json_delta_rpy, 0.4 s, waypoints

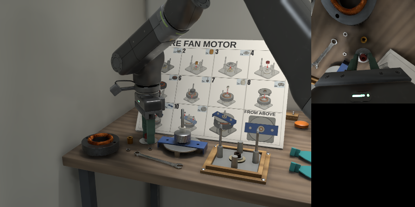R 357 510 15, 0 0 -100, 76 65 0, 31. Base. Camera -423 157 383, 88 37 -30, 38 -92 -2

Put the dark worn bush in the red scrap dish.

{"arm": {"position": {"x": -0.6, "y": 0.3, "z": 6.8}}}
